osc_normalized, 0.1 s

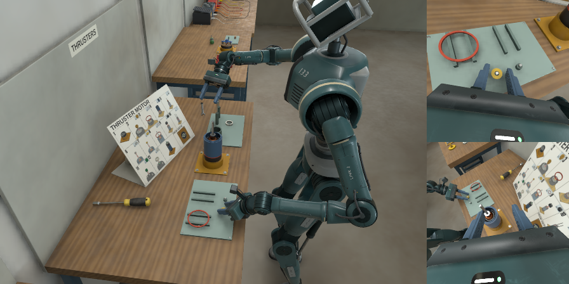R 472 -123 294, 30 74 -60, 93 -38 0, 60. L 359 254 30, 67 -38 -64, -51 -86 -1, 35. Base. Camera 290 1103 990, 10 -79 -60, -99 -13 0

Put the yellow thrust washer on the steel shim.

[0.000, 0.000, 0.000, 0.000, 0.000, 0.000, -0.09, 0.000, 0.000, 0.000, 0.000, 0.000, 0.000, 0.39, 0.000, 0.000, 0.000]
